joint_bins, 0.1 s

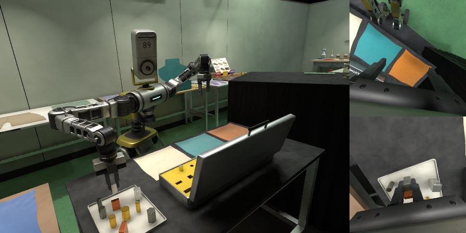R joints 81 107 -86 110 91 -85 31, 270 -521 70, 0 0 -100, 48 88 0, 19. L joints 154 67 -119 121 126 -105 52, 299 280 282, 0 0 -100, 0 100 0, 110. Torso joints 356. Base. Camera 855 -955 557, -52 80 -31, 85 53 -6

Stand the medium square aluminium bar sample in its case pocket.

136 125 135 128 130 114 131 29 128 128 128 128 128 128 128 255 128 128 128 128
